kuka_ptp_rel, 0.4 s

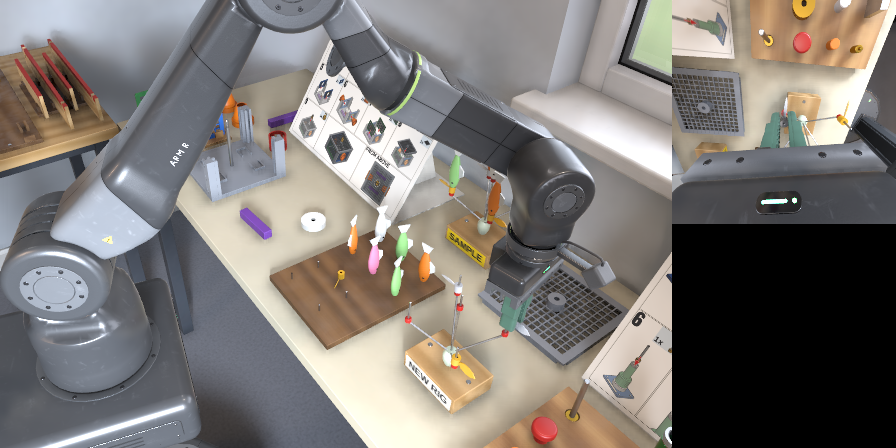R joints 13 47 74 0 59 53, 598 -188 924, 0 0 -100, -91 -40 0, 11. Torso joints 468. Base. Camera 168 -626 1548, 28 72 -64, 93 -36 1

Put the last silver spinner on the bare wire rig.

PTP_REL {A1 0.00, A2 0.69, A3 0.28, A4 0.00, A5 -0.98, A6 0.00}
GRIP(8.2)
